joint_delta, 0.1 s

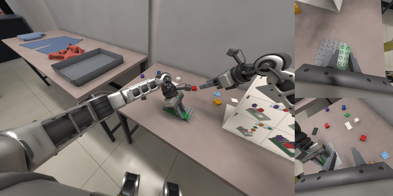R joints 48 45 -35 100 -109 76 -11, 545 -191 159, 45 46 -76, 72 -70 0, 48. L joints 56 3 -61 63 -95 78 -68, 449 -108 28, -26 -59 -77, -91 41 -1, 30. Torso joints 343. Base. Camera 118 15 457, 69 13 -72, 19 -98 0

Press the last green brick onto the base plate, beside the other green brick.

R502498500495501501497500 L492492483479486496496470 T499 B500500500
